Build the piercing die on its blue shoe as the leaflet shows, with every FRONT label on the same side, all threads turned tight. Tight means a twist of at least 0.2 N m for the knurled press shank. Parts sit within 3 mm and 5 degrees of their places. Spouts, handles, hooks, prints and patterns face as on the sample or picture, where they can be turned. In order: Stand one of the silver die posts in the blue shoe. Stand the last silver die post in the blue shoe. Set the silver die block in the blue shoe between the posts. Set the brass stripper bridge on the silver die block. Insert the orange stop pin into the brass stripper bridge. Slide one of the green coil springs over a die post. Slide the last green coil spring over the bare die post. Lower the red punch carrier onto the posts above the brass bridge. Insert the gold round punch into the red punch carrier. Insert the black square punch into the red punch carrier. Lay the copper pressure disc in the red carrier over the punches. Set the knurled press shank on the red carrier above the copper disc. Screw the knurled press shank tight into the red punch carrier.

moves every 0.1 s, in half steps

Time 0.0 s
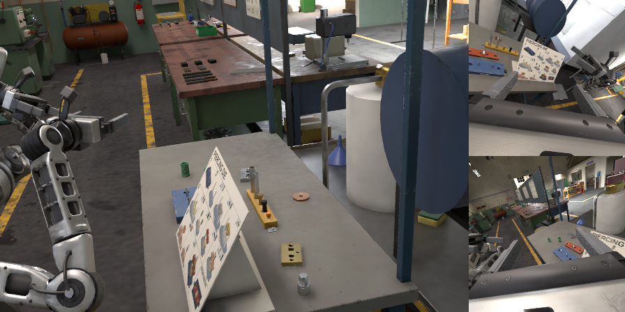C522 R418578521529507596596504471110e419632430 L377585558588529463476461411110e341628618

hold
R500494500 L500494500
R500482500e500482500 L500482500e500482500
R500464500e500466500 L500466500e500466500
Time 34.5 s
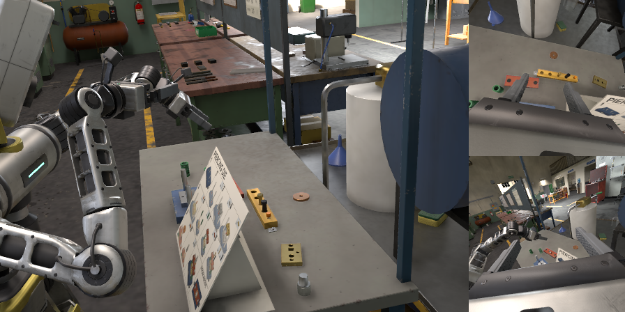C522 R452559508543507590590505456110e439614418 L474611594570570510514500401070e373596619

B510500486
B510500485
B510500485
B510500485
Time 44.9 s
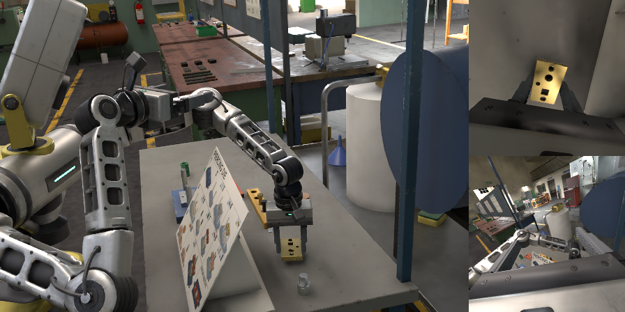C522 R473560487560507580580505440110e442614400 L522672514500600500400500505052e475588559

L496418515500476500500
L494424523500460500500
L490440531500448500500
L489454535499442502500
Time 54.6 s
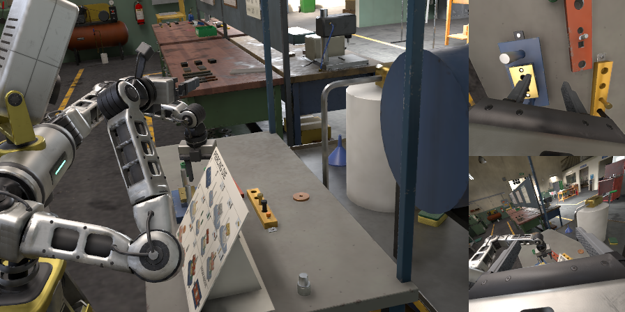C522 R462559517532507594594505467110e459614425 L465657598502599511597500477061e395589616

L574496527515560494500
L573494524515560491500
L573494521516560490500
L570496513514560489500
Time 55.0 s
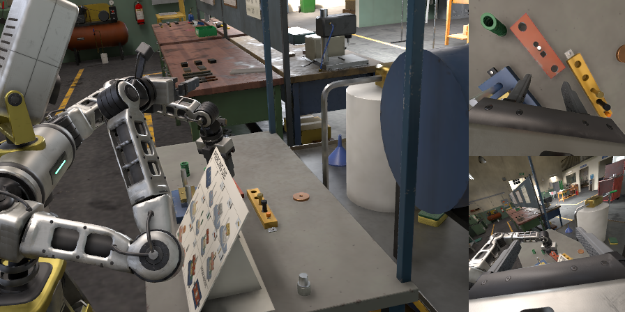C522 R462559517532507594594504467110e459614425 L481656603515597519577500437061e404587614

L566494505513560487497
L560494492511560486500
L555494480510560485496
L549494468507560485500e508496496
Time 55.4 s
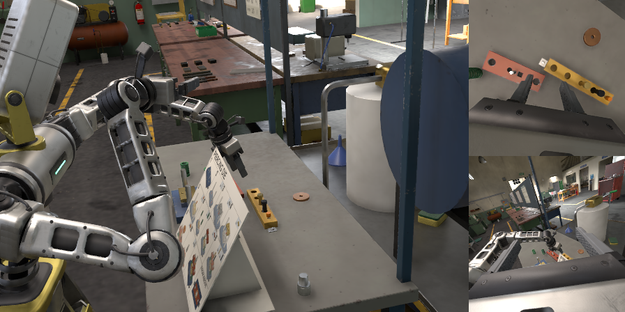C522 R462559517532507594594505467110e459614425 L494655601533593515541500409054e408588612

L544494456505560484496
L538492444504560483500
L532494436501560483495
L528494427500560482500
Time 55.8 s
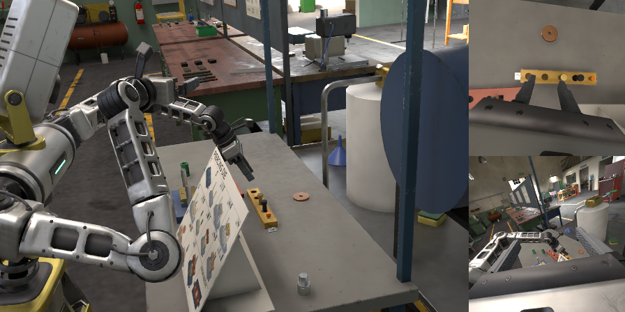C522 R462559517532507594594504467110e459614425 L501654590546589501502500400045e409588612

L526494423498560483495
L525494422497560485500
L525492422495560483495
L523494421493558484500
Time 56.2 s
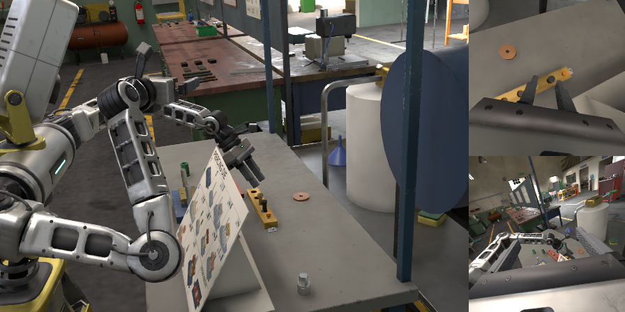C522 R462559517532507594594505467110e459614425 L507652573552582476458500409035e413590611

L521502424490558487497
L518526434492552488500
L512550448492540491500
L507554469495524493500e523530485
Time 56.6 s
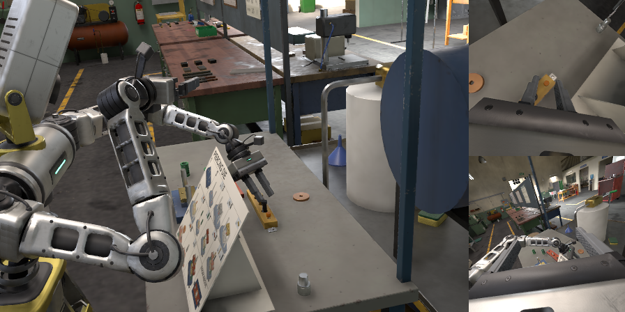C522 R462559517532507594594505467110e459614425 L511658558545575452428500431032e420597607

L502542488
L498522499500502500500
hold
hold
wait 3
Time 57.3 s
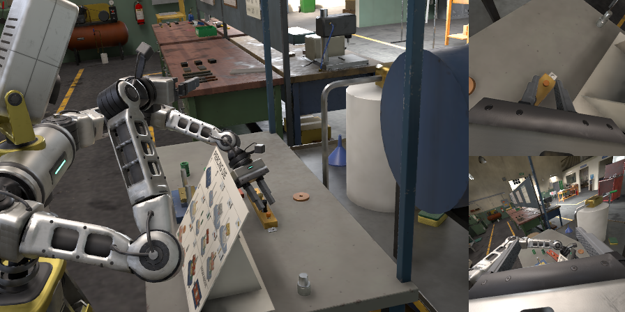C522 R462559517532507594594504467110e459614425 L511663557544575450425500434032e422599606

hold
hold
L505512494
L507522488
L506526489
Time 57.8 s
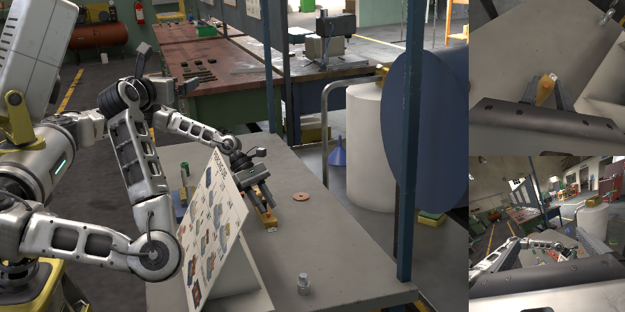C522 R462559517532507594594505467110e459614425 L512666556544575450425500434032e423600605

L505522494
hold
hold
L500500500
L500500500500502500468
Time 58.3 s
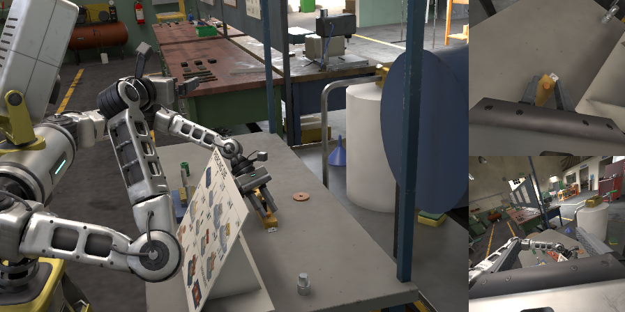C522 R462559517532507594594505467110e459614425 L512669555544575450425500434032e424602604

hold
hold
hold
hold
hold
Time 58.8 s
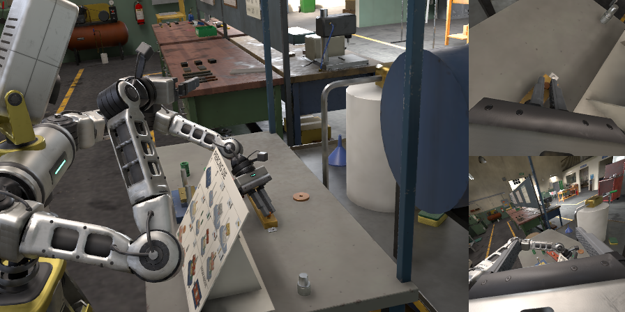C522 R462559517532507594594505467110e459614425 L512669555544575450424500435012e424602604

L500480500
L500458500
L496434507500498500500
L490422518500496500500
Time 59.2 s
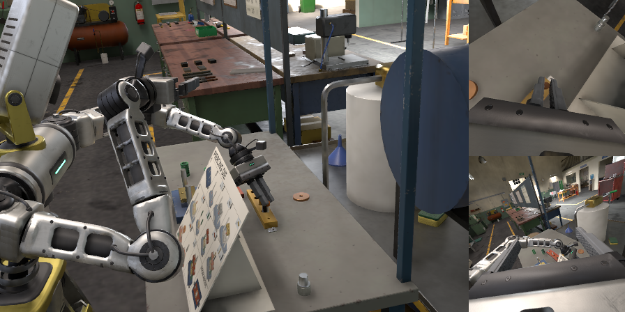C522 R462559517532507594594505467110e459614425 L512658556544574450425500434012e423598605

L477430544500492500500
L463452568500486500500
L450476580500482500500
L437492580500480500500
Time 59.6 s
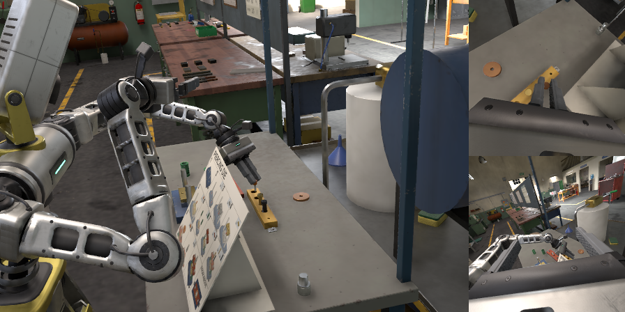C522 R462559517532507594594505467110e459614425 L503649571550575456433500426012e409594612

L422500568499478502500
L410500553499478502500
L403498540500480500500
L402498531500482500500
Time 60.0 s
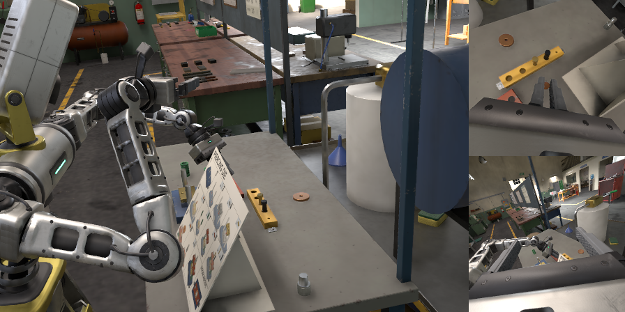C522 R462559517532507594594505467110e459614425 L485649581556574463445500417012e386595618

L400498527500482500500e383516492
L399500529500480500500e382520484
L399500529500480500500e381518472
L399502529499482502500e384510462
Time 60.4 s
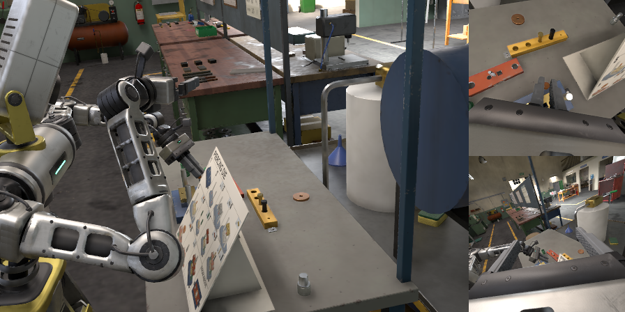C522 R462559517532507594594505467110e459614425 L463648587561574472458501409012e359598614

L413506524499484502500e402506459
L432514520502486501500e425506462
L461526512502492501500
L485532506
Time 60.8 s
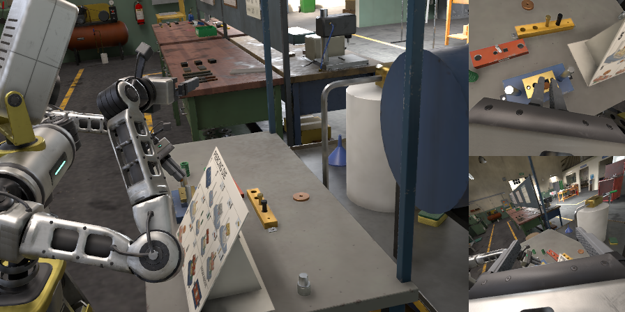C522 R462559516532507594594504467110e459614425 L448652592563574478467500405012e342600607

L497522503
hold
hold
L500508500
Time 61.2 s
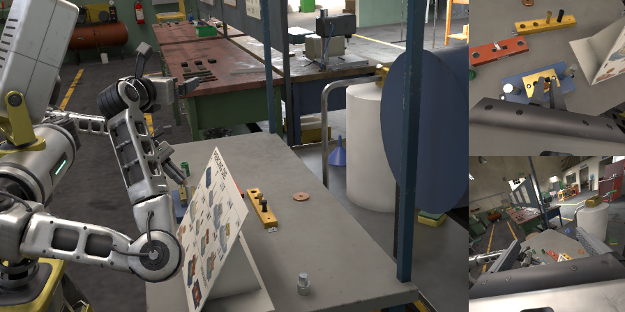C522 R462559517532507594594504467110e459614425 L448654592563575478467500405012e343599607

L500516500
L500516500
L500514500
L500514500
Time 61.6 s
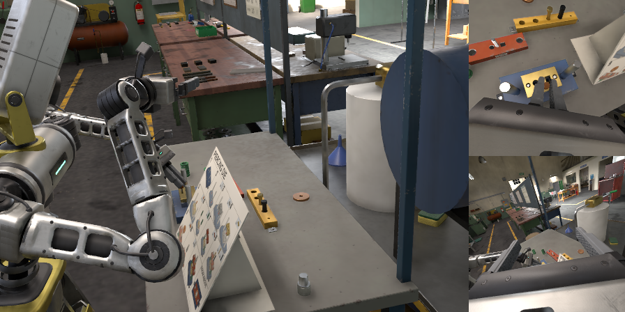C522 R462559517532507594594505467110e459614425 L448657592563575478467500406012e343599607

L500516500
L500516500
L500516500
L499518502499500502500
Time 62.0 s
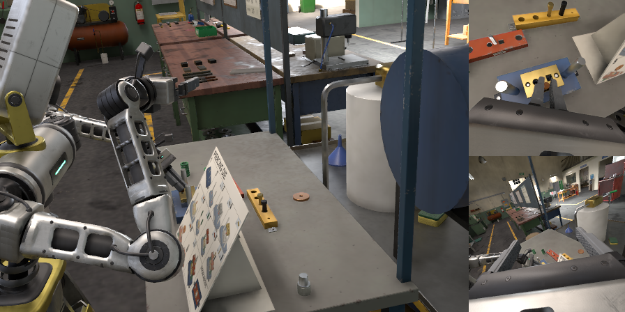C522 R462559516532507594594504467110e459614425 L448661592563574478467500406012e344599608

L497522500500500503500
L496528502501500506500
L496532502e509504505
L496530502e507508504
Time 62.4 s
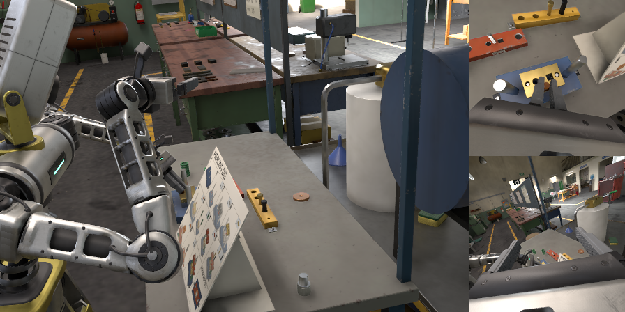C522 R461559516532507594594504467110e459614425 L448662592564574479467501406012e345599608

hold
hold
hold
L497516500499500504500
L499504502500500500511
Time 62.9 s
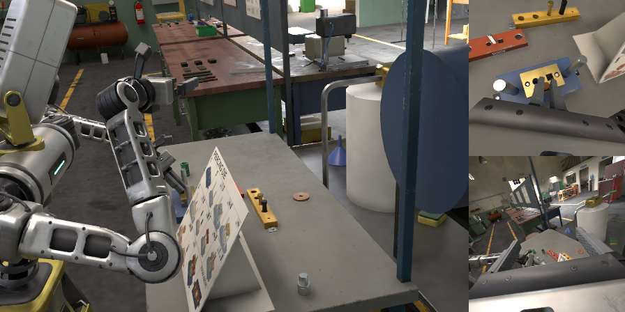C522 R461559516532507594594504467110e459614425 L448662592564574479467501406012e344600608

L500500500
hold
hold
hold
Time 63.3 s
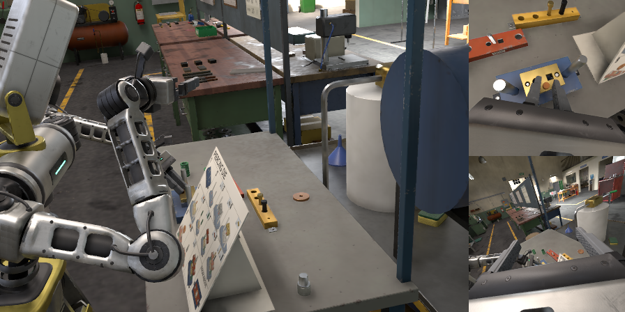C522 R462559517532507594594504467110e459614425 L448662592564574479467501406023e344600608

hold
L500482500
L499462502
L498440509500496500500
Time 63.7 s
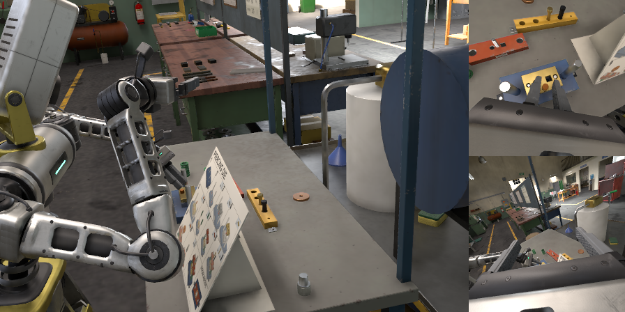C522 R462559517532507594594505467110e459614425 L448656592564574479467501405023e343599607

L498428522500492500504e482502488
L496436546500484500500e480508486
L496452571500476500505e483506489
L492480592498468499500e489500491
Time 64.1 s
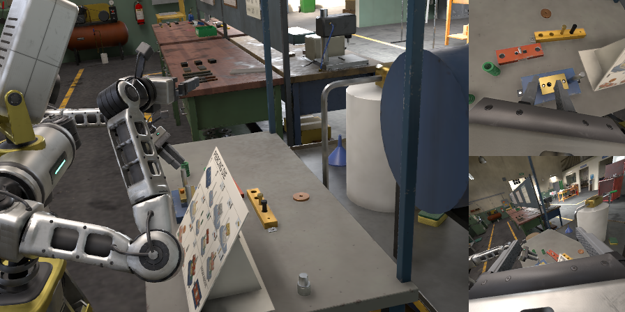C522 R462559517532507594594505467110e459614425 L447644604566574488481501402032e339600605

L490504600498464499504e492500494
L489518602500464500500e497502497
L489524602500464500505e502502501
L489526602500464500500e506498505
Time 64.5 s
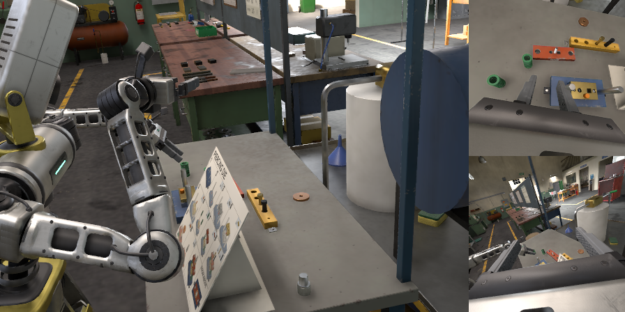C522 R462559517532507594594504467110e459614425 L445647624567574504506500400041e338600604

L489524602500464500505e515498510
L488524604500464500500e517500511
L487526601500466500503e518500512
L489530589500470500500e524502515
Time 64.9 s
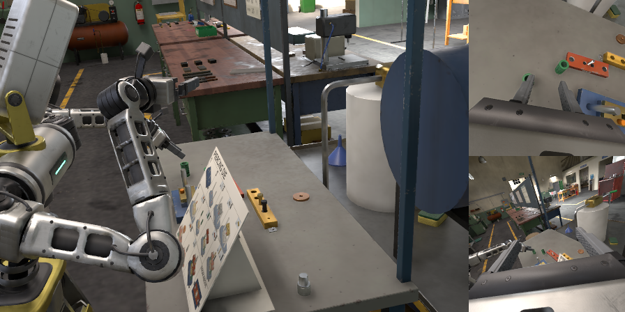C522 R462559517532507594594504467110e459614425 L442653649564574523535499406049e342600606

L490536572502474501500e523502513
L493538543502484501500
L496534517500492500500
L499518504
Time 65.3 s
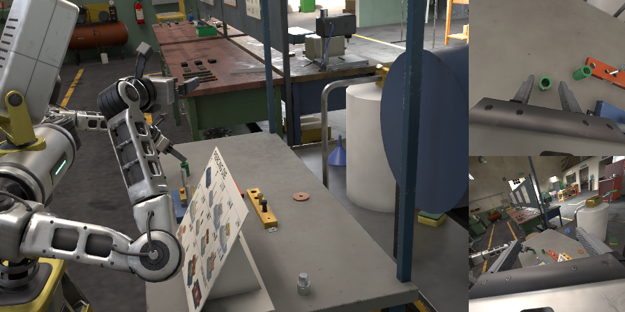C522 R462559517532507594594505467110e459614425 L441660657561574529544499410049e346600609

hold
hold
hold
hold
L506510502
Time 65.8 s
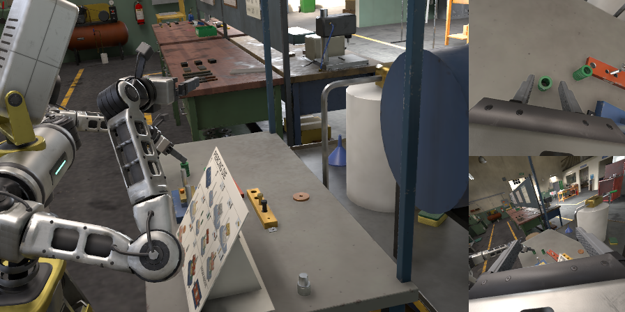C522 R462559517532507594594504467110e459614425 L441661657561574530544499410049e346600609

L509520505
L511524506
L508524506
L505522504
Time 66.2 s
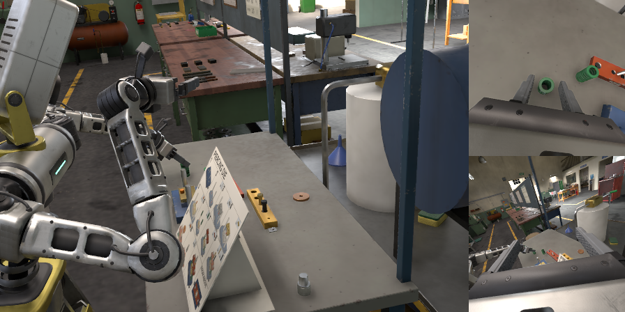C522 R462559517532507594594505467110e459614425 L443666658561574530544499410049e349600611

L502518501
L500510500
hold
hold
